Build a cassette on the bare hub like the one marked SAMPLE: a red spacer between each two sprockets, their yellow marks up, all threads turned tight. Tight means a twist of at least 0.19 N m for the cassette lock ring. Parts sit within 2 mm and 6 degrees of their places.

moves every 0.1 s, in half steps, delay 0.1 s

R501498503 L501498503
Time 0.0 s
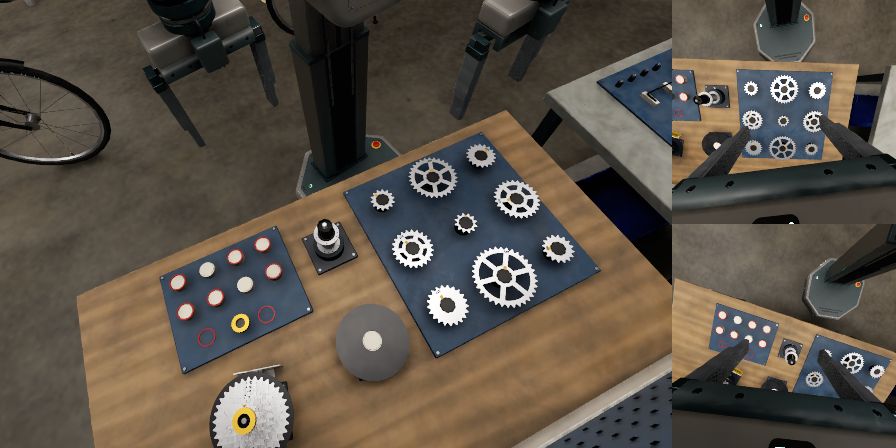C565 R451608350500600501582500558128e372555377 L557612362500600500582500558128e618539421

B501496496
B505486485
B509472470
B512460457
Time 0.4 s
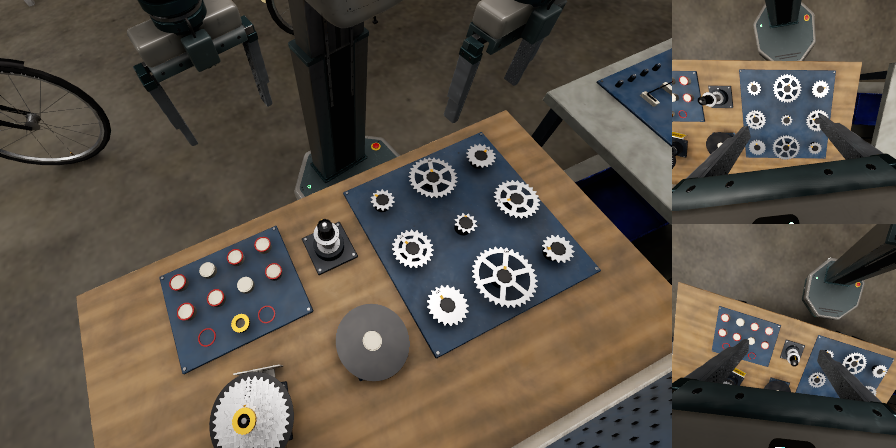C565 R446607349500600500583500555128e369555378 L552611358499600500583501555128e615540417

B514452449
R488504497 B515449446
B514450447
B512456453
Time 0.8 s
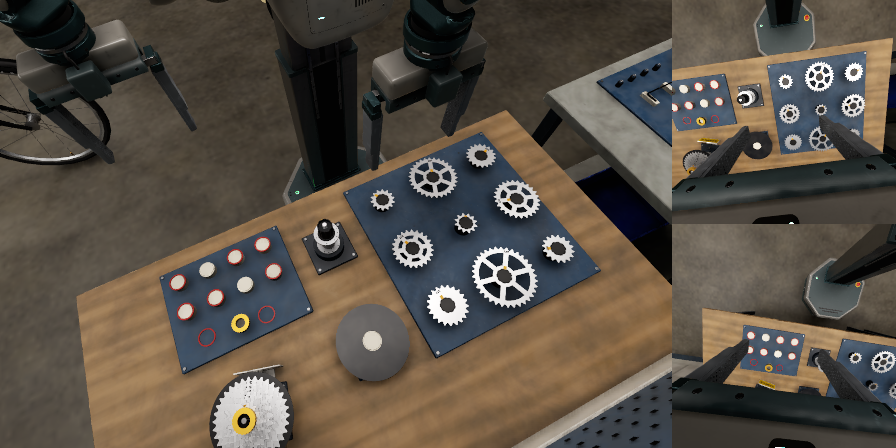C565 R411609340501600501591499542128e343556382 L517612333500600501591500542128e592540386

B509467464
B506481478
hold
hold
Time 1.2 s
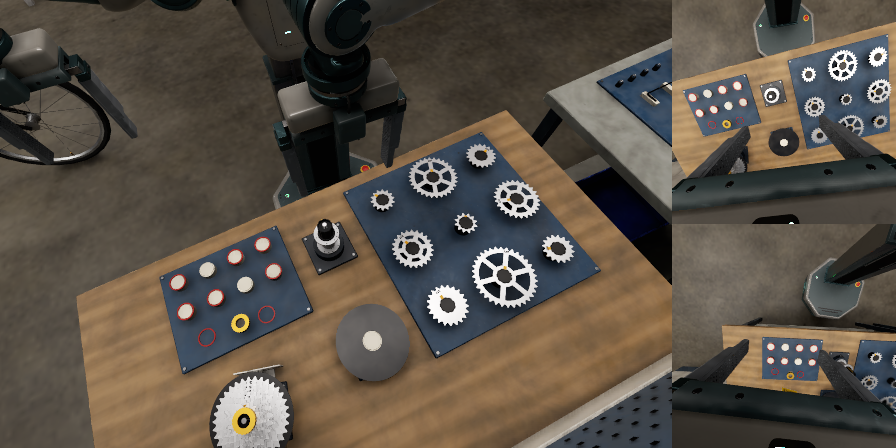C565 R390608340501600501594499533128e323555388 L496612323501600500594499533128e572539365

hold
hold
hold
hold
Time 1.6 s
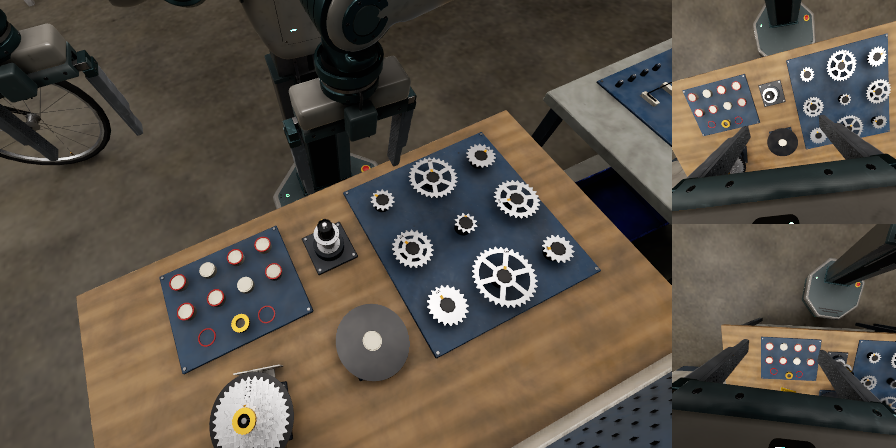C565 R393608341500600501594500534128e324555388 L498612324500600500594500534128e572539365

hold
hold
hold
hold
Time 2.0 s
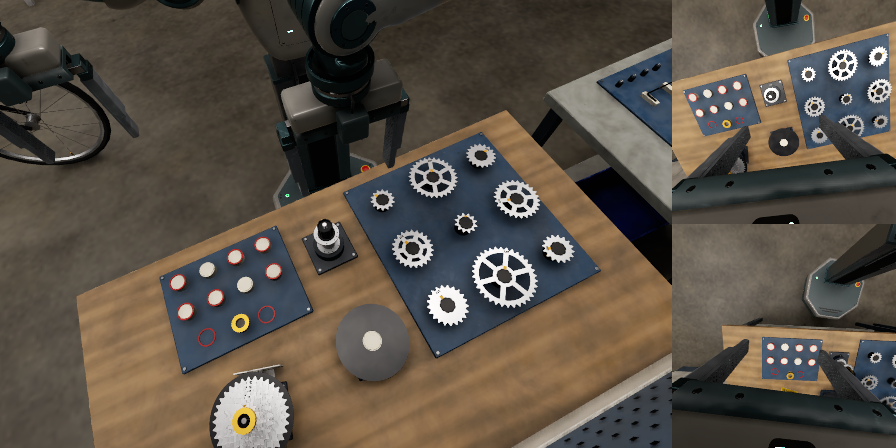C565 R392608340500600501594499533128e323555388 L497612324500600500594500534128e572539364

hold
hold
hold
R503500502500502500500 L502498504
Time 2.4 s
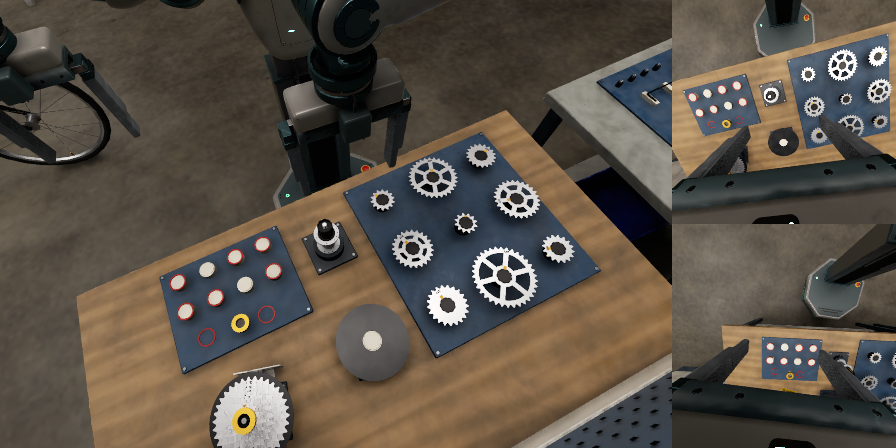C565 R392608340500600501594499534128e324555388 L497612323500600500594500534128e572539364

R506502499500504496500
R509508494502508494500
R510514488502510489500e494536487
R514520483504514486500e497544479
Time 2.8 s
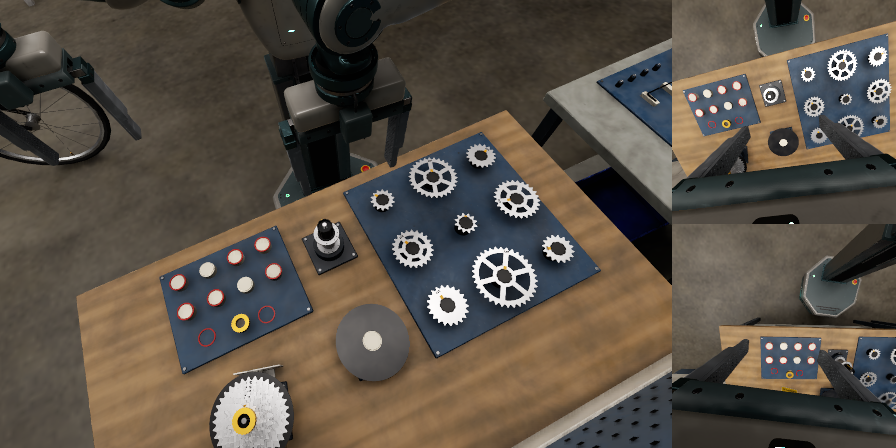C565 R393610339504600502595496530128e323558388 L497612324500600500594500534128e572539364

R518524476506518483500e495556475
R523530472509522482500e498556470
R529536466510524480500e499566464
R536540462510526480500e504572457
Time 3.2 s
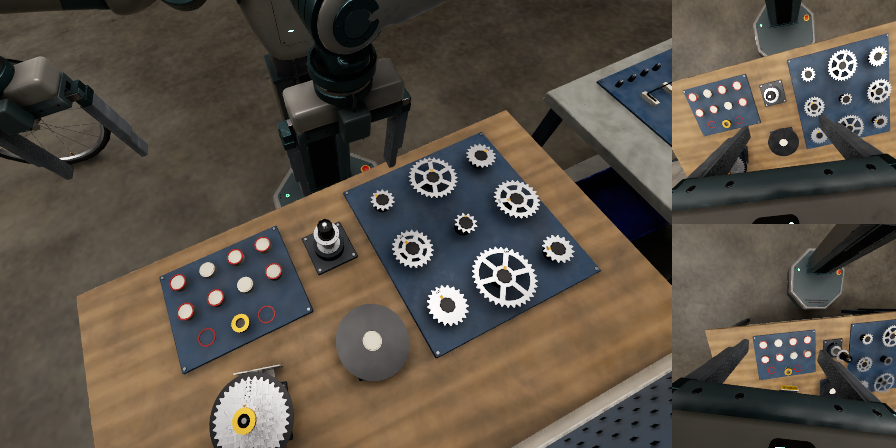C565 R396614334514599505597485519128e323565384 L497612324500600500594500534128e572539364

R545544455513526480500e509574449
R553548451515528481500e517574440
R560550448517528480500e523576434
R569552444519528481500e530574427
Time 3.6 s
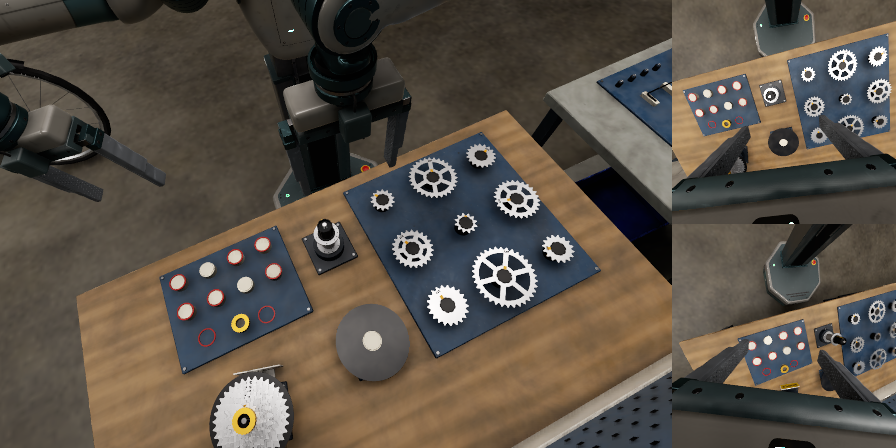C565 R404623326527596510596472500128e324577376 L497612324500600500594500534128e572539364

R576554444520526484500e538566422
R586554444521524490500e547556416
R593554443521524492500e558548409
R600552443521524497500e569542404
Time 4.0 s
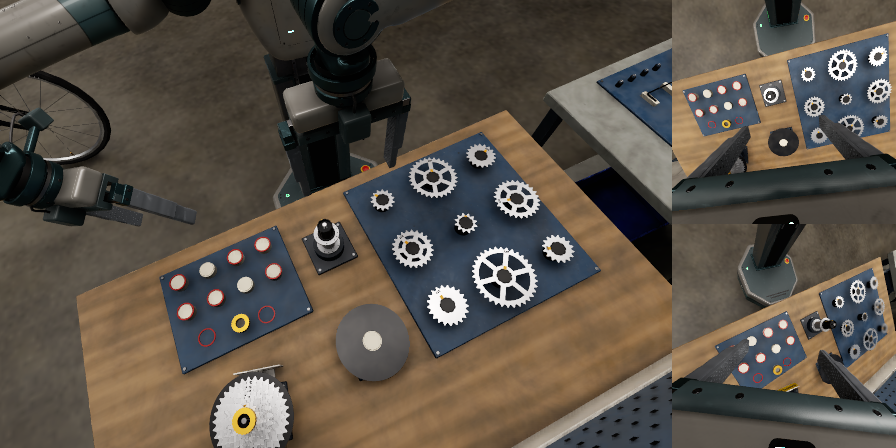C565 R419634314539590519591465479128e333592358 L497612324500600500594500534128e572539365

R601550446521522501500e571526408
R600546448517522506500e578518408
R598542451515520510500e580504411
R594540453510520514500e586498415
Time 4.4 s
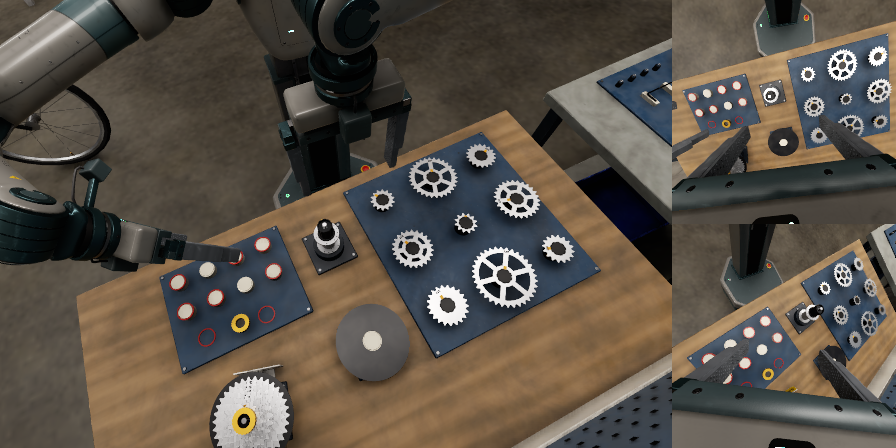C565 R435642305540588525589470464128e343595346 L497612323500600500594500534128e572539364

R588536455508518517500e588482419
R581532455504518519500e589472424
R573526457503518521500e586464432
R563522457499518521500e583464441
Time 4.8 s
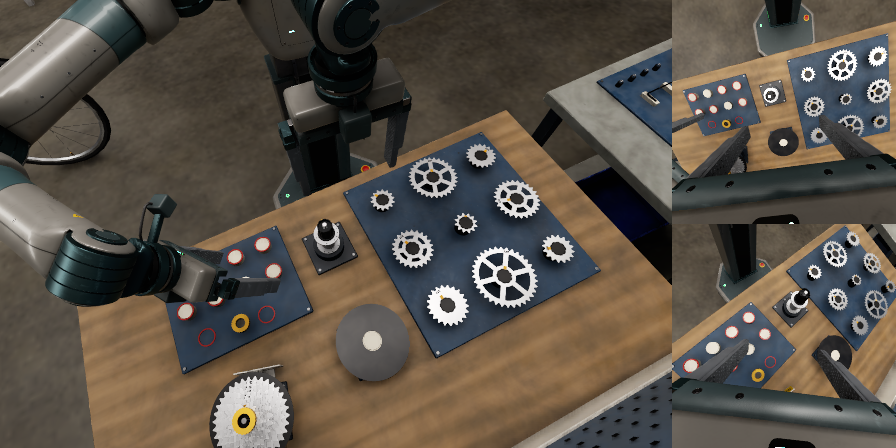C565 R452650295531591526586484452128e362591328 L497612323500600500594500534128e572539365

R553516458496516521500e577460450
R543512459494516520500e574456455
R535508461492514521500e569458463
R528502463493514519500e563458469 Le497504498
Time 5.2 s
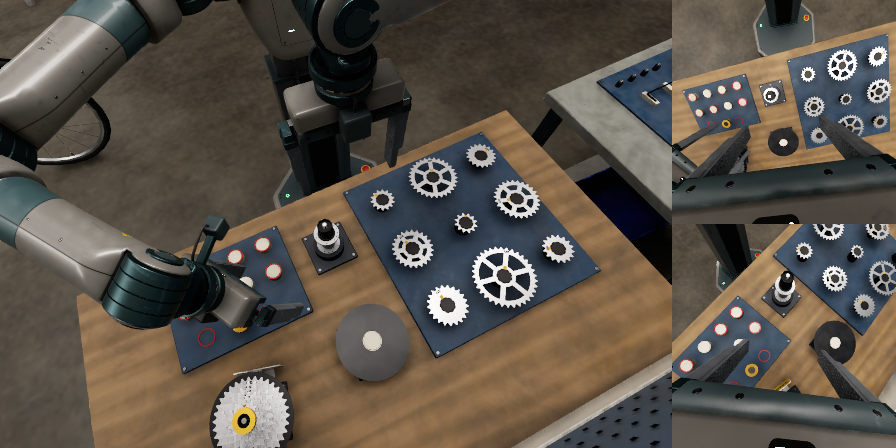C565 R460653288523595522583493445128e372585322 L497612324500600500594500534128e572539364

R522498466492512516500e557460475
R517498470491510513500e548464481
R512496477492508512500e537476486
R508496484494506510500e527482491
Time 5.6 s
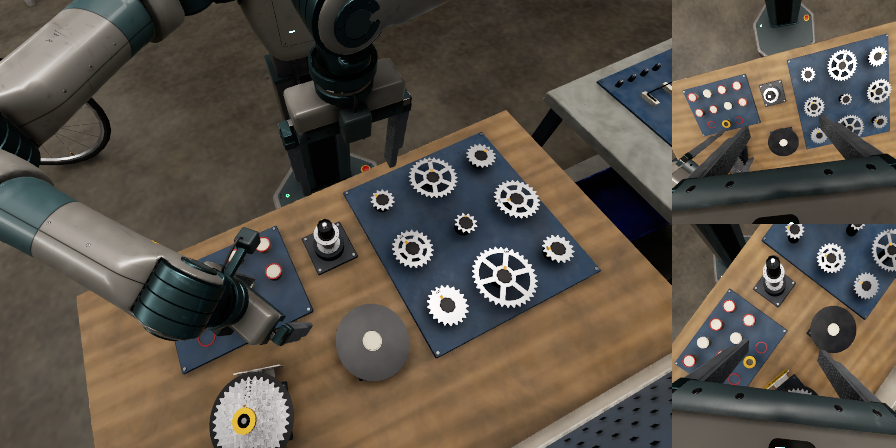C565 R463653282514598517579499439128e382578317 L497612324500600500594500534128e571539365

R504496491e521490492
R502498497496502502500
hold
hold
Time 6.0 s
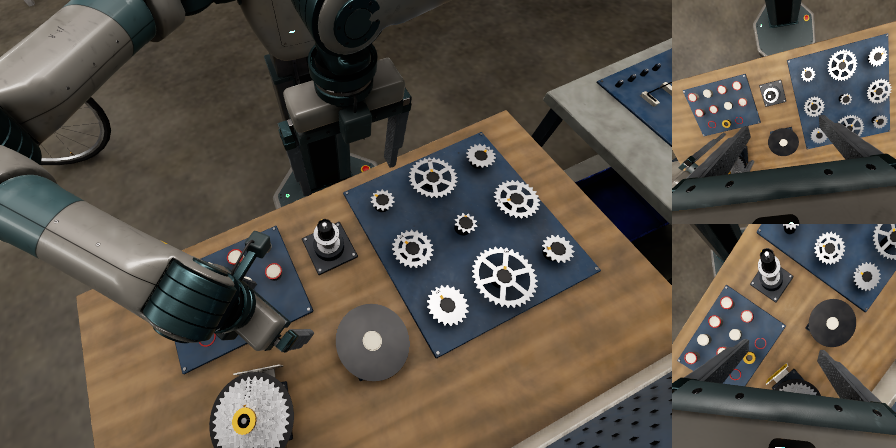C565 R464653280512598514578500437128e385575316 L497612324500600500594500534128e571539365

R501498503500500500500
hold
R503498502500500500460 L503500502500500500460
R508500498500502500460 L509512494502492501460
R517506492500506500460 L518530483502480501460
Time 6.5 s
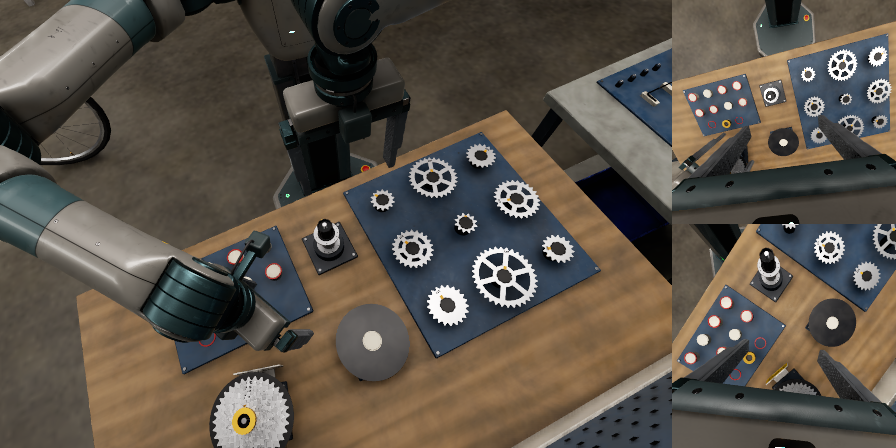C565 R464653279512598514578500437107e385575316 L497612323500600500594500534095e572539364

R525514483501510498460 L530554467505464503462
R535522475501514498462 L542574453507452504500
R540528471501516498500 L547586445508442505500
R543532470501518498500 L549592441506438506500
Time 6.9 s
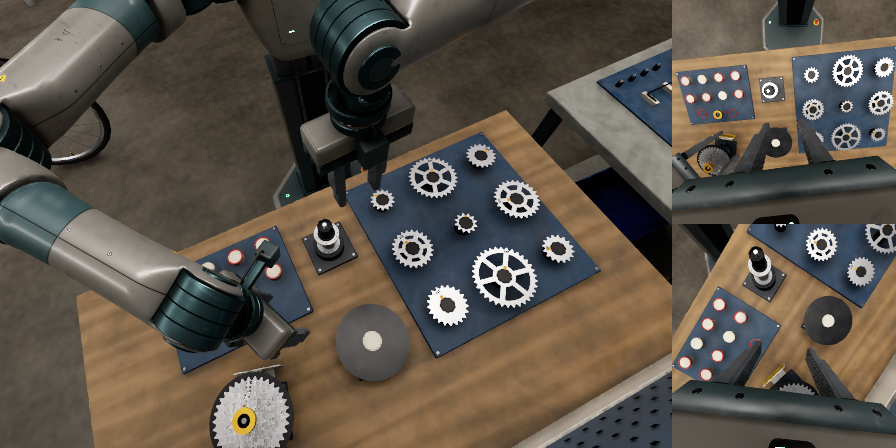C565 R468655277513598514574500433067e389577314 L501620318498600503586500551050e573545363

R540536471501518498500 L550592440506436506500
R536538473501518498500 L549592439505436508500e516566486
R534542477501518498500 L549592439505436508500e511568486
R531546477501518498500 L549594439502436508500e512568489
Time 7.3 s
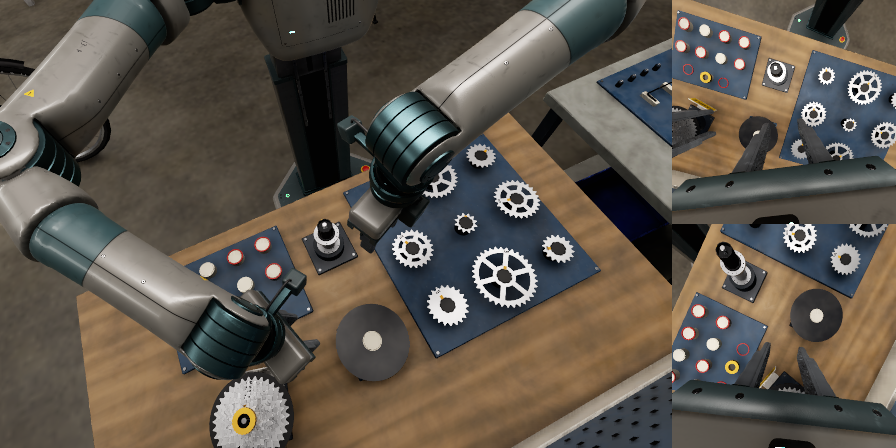C565 R476663270516598514566501424050e398582311 L511639305492599507556499583050e577559360

R532550480500518496500 L546596439502434508500e511572490
R528550482500518496500 L545598441501434510500
R524552485499518497500 L543600444501436510500
R521552485501518498500 L540604449498436511500
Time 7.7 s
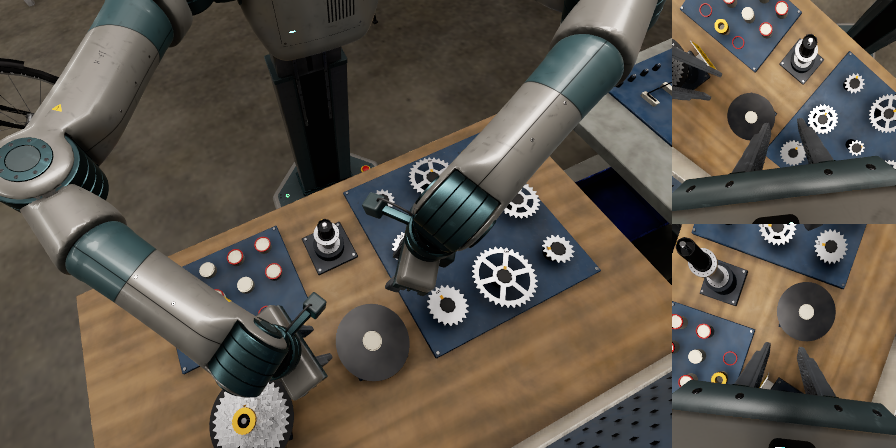C565 R480671266519597514558500418050e403587311 L518655295485599505524499597050e579568358

R520556487501518498500 L536608452496436509500
R520554487499518497500 L532610457496436509500
R518550490499516497500 L526600462496442509500
R515540491499514497500 L521586471496450507500
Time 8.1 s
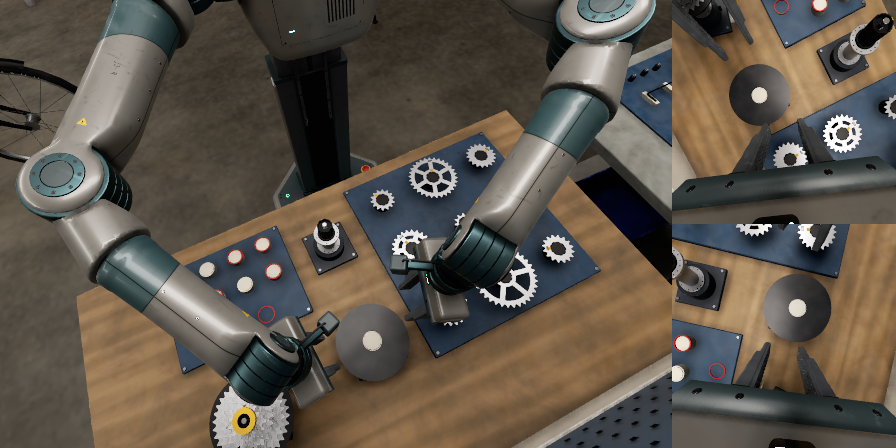C565 R484683263522597512547501412050e408594310 L525677285478597496479499598050e581585358

R510528495501510498500 L516560479497466505500
R507516497 L510538488496478502500
R504508500 L503516495
R503502502498502499500
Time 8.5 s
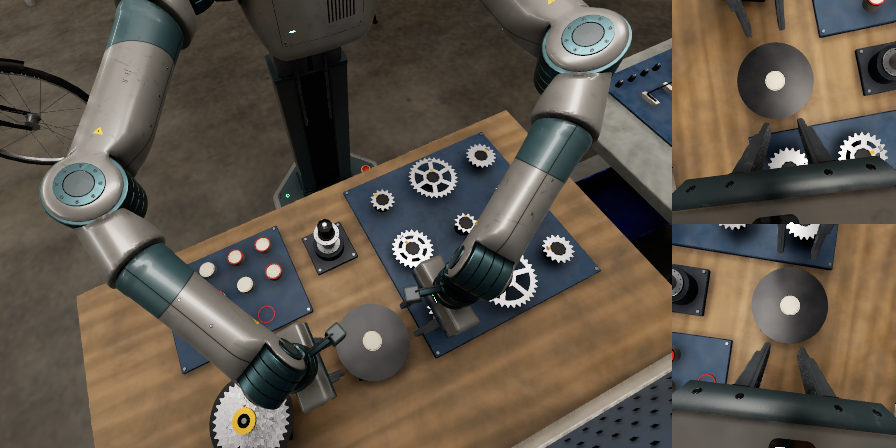C565 R486688262523597512542501409050e410597310 L528688281477597490459500591050e581591358

L501498503
L501498503
hold
hold
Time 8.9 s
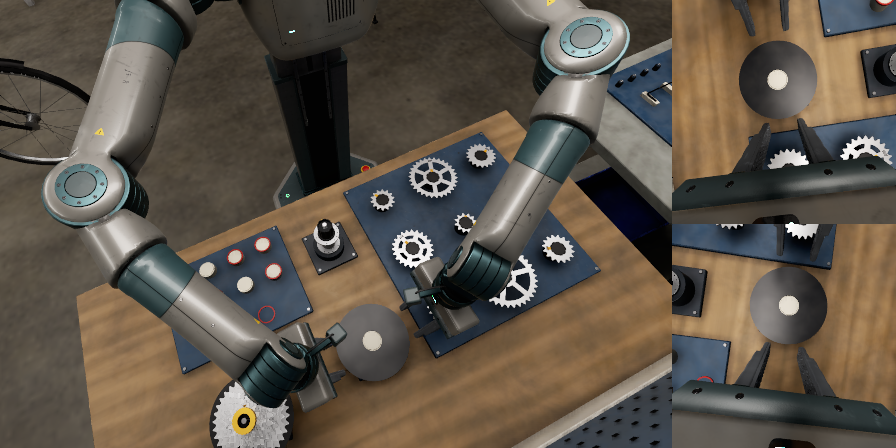C565 R487688262524597511541500409050e410598310 L528688280477597489459500591050e581591358

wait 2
R501494506 L501496506
hold
L501496506
L501496506
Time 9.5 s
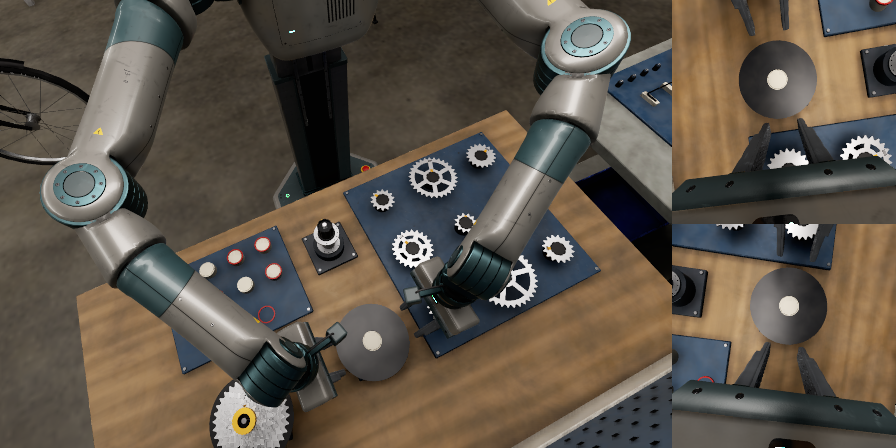C565 R487688262524597511541500409050e410597310 L528688281477597489459500591050e581591359

hold
hold
R500512504499500502500 L497512501
R500526504 L494528501499498502500
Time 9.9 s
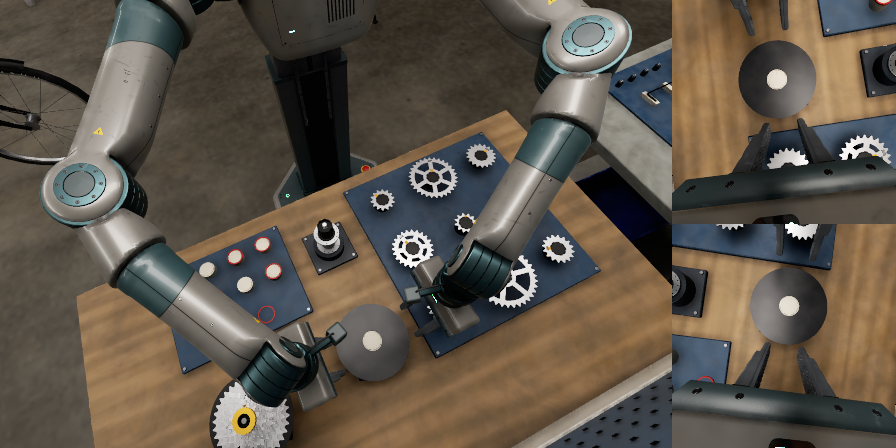C565 R487688262524597511541500409050e410597310 L528688281477597489459500591050e581591359

R500534504 L493536500e480526494
R502530504 L494532501e479526492
R506520506 L493520500500500500500
R507512507 L493510500
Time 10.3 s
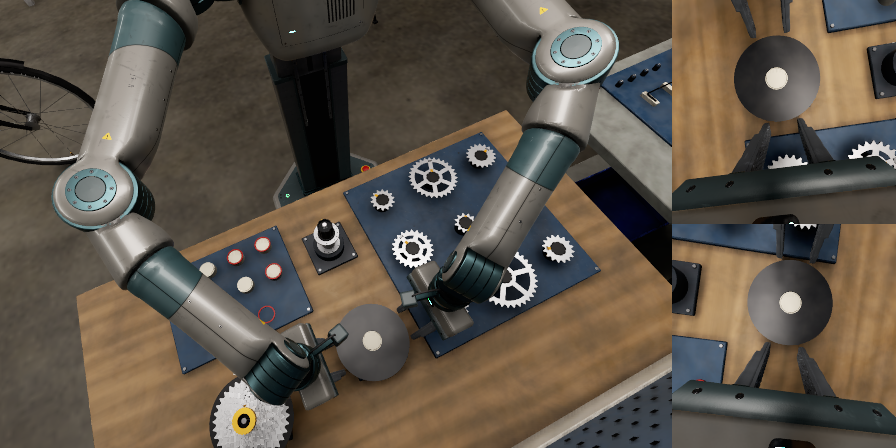C565 R487694262523597511541500409050e411600311 L527694280476597489458500591050e579594358

R508502505 L493502500
R508500505 L493500500
R508498505
R507498507 L496498500
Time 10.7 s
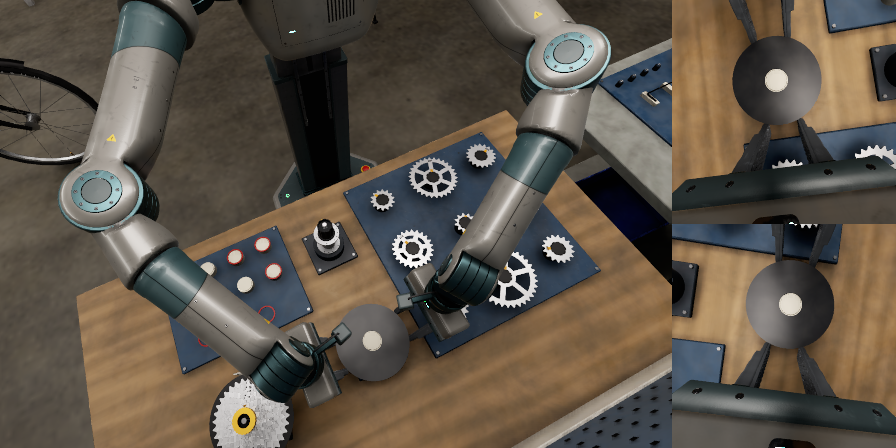C565 R488695263523597511541500409050e412601311 L526695280476597489458500591050e577595357

hold
L494498501
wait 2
R507486507 L493488503
R506474509e508484495 L492474505
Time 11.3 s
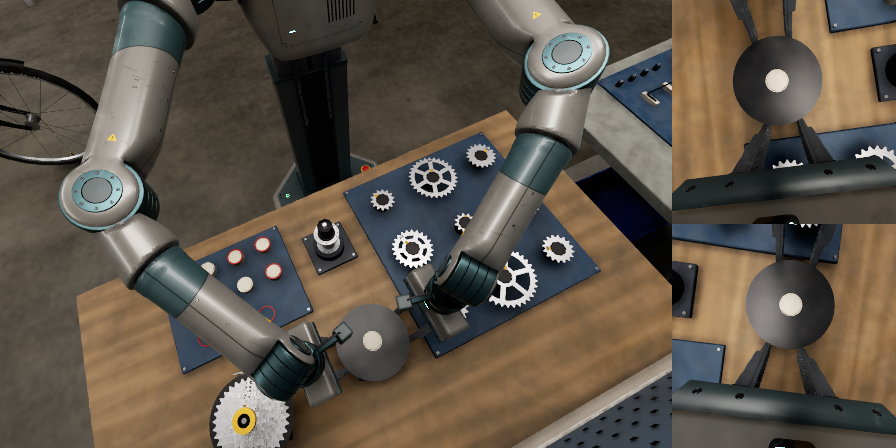C565 R488695263523597510541500409050e412601311 L526695280477597489458500591050e577595357

R501452520 L488452516
R496434536 L481434530
R488424556 L471424553
R481422574 L466422568
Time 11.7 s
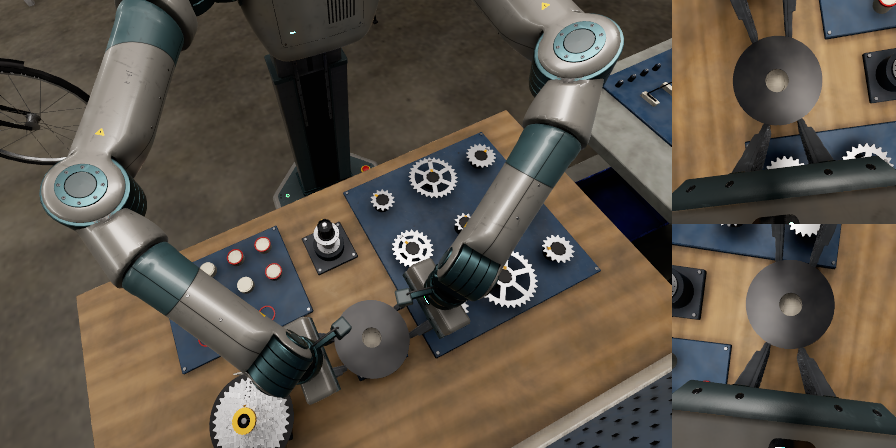C565 R487689265522597510541500409050e409596310 L525689282477597489458500591050e580590358

R477424585 L461422579
R474424588 L459424583
R473428590 L458426585e519432515
R472432591 L457432586e517432518
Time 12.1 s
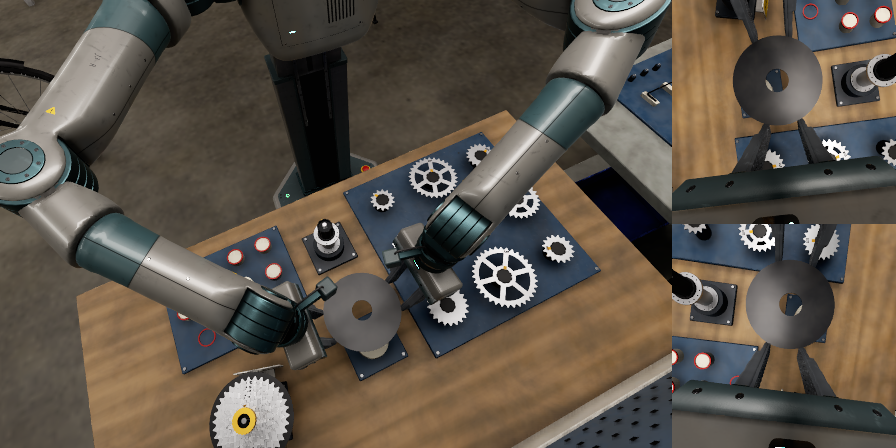C565 R481674279522597509541499409050e392584313 L519674296478597488457501590050e588573362

R472442596 L455442592
R470456602 L452456597
R467470607 L451472602
R465484610e442488527 L450484604
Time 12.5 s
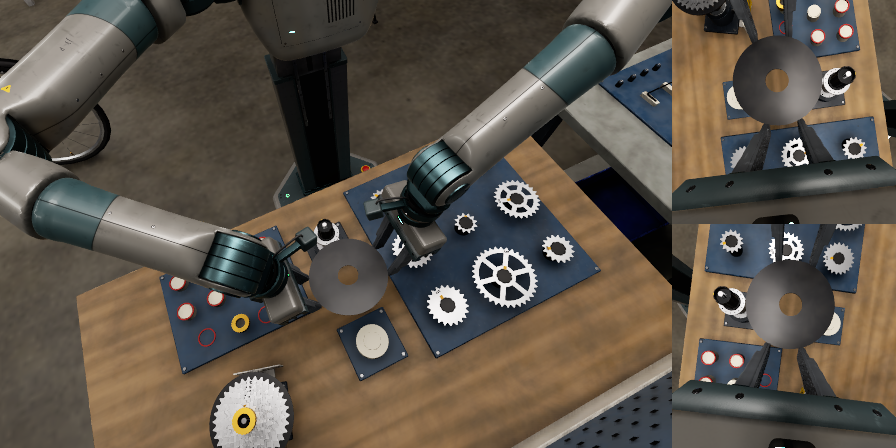C565 R475666293522597509541499409050e383580317 L513666310478597488457501590050e589564364

R465492610 L449492605
R466498609 L450498604e485476498
R473506594 L454504590
R480514575 L462514571
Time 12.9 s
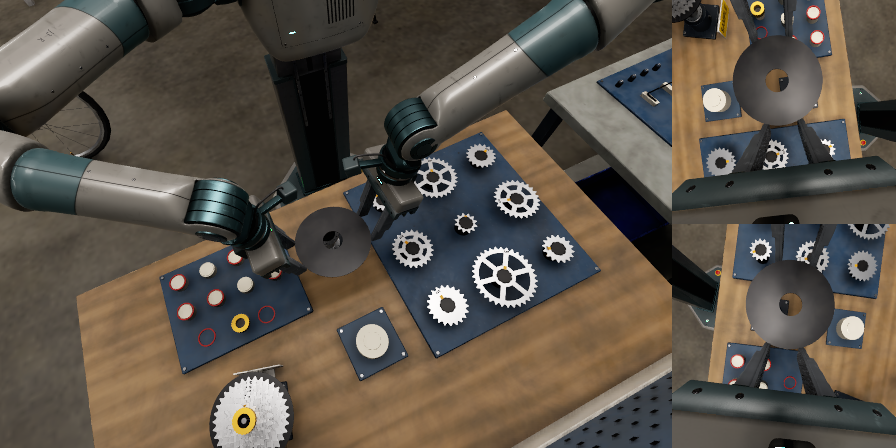C565 R468664311522597509541500409050e371578322 L505664328478597489457501590050e588557366

R492518550 L475516543
R502514527 L485514519
hold
R509502508 L492502502
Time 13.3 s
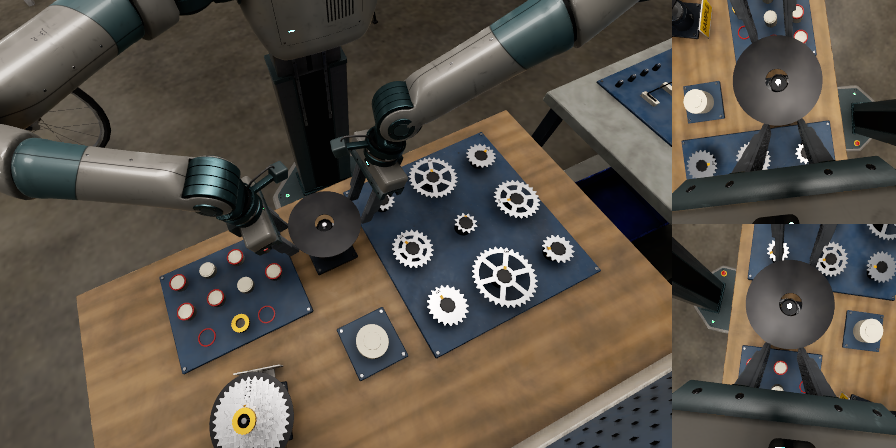C565 R464667320522597510541500409050e367580324 L502667337478597489457501590050e586557364

hold
hold
hold
hold
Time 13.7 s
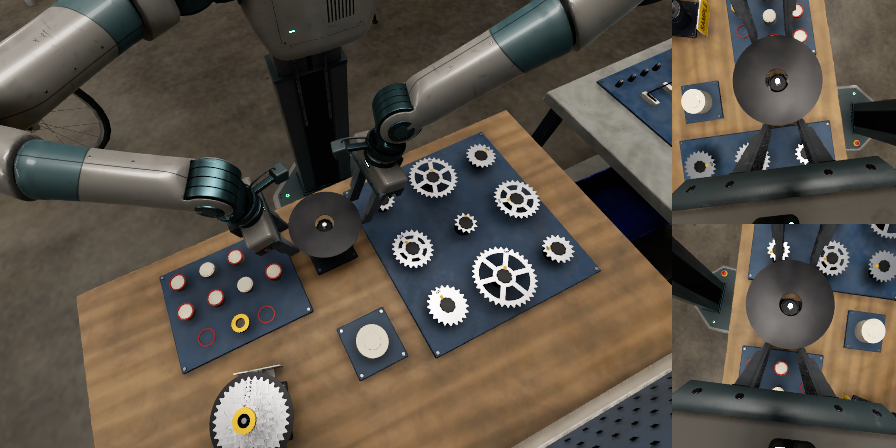C565 R464667320522597510541500409050e367580324 L501668337478597489457500591050e586557364

hold
R508506505 L493506500
R508518505 L491518499
R508532505 L490532501
R508542505 L493542500
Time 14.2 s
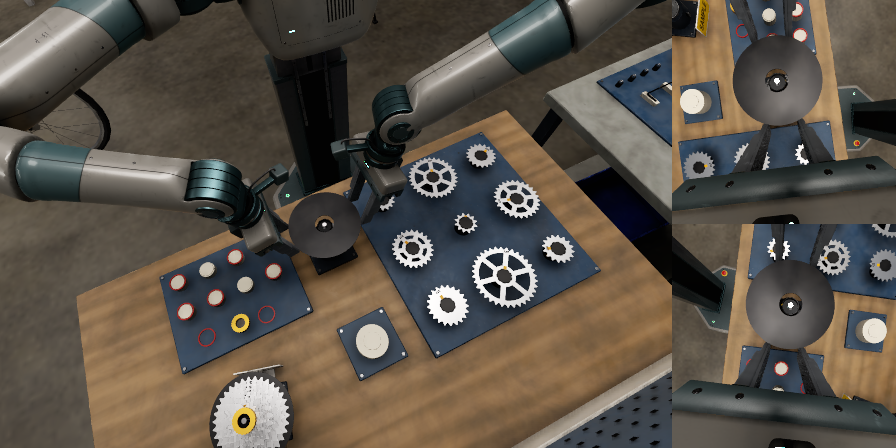C565 R463669320522597510541500409050e367581324 L501669337478597489458500591050e586559364

R508544505 L493544500e491536487
R508540505 L493540500
R508530505 L493528500
R508520505 L492520502
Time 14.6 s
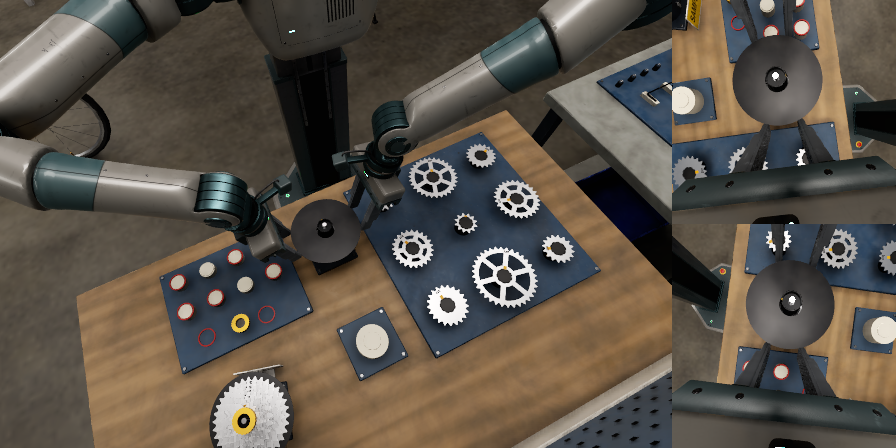C565 R463677320522597510541501409050e368585324 L501677337478597490457500590050e585564362

R510512506 L492512502
R510508506 L493508500
R508504505 L493504500
R508502505 L493502500
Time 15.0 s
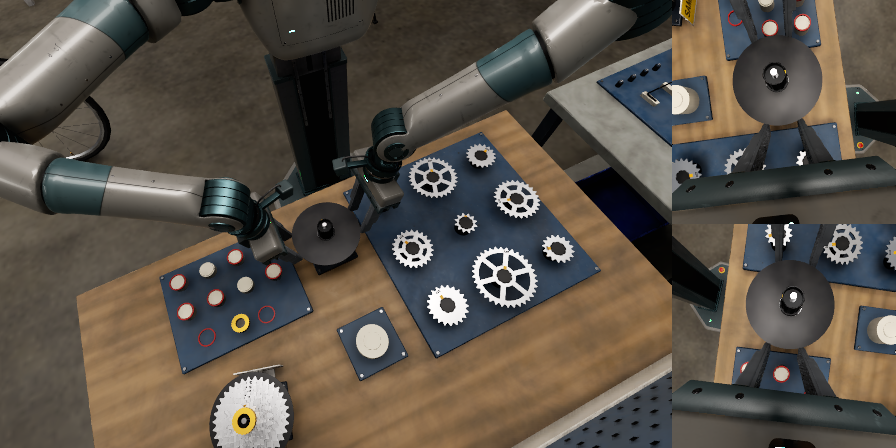C565 R463680320522597510541500409050e369587324 L501680337478597489457500590050e584567361

hold
hold
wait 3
R501498503 L500498504
R496498500 L507496507
